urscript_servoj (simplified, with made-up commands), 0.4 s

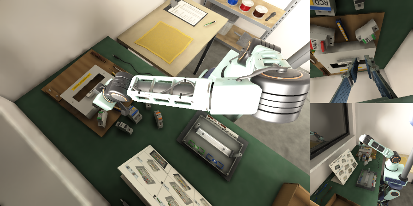R joints -13 59 -66 95 53 33 8, 534 -413 158, 16 -55 -82, 96 27 0, 23. Torso joints 410. Base. Camera 615 -69 755, -36 -23 -91, -63 77 6
servoj([-0.2223, 1.0286, -1.1582, 1.6596, 0.9304, 0.5698, 0.1473])
rq_move(213)
set_torso([0.410])
set_base([0.000, 0.000, 0.0000])

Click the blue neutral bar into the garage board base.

servoj([-0.2219, 1.0282, -1.1574, 1.6597, 0.9308, 0.5683, 0.1459])
set_base([-0.045, 0.046, 0.0001])
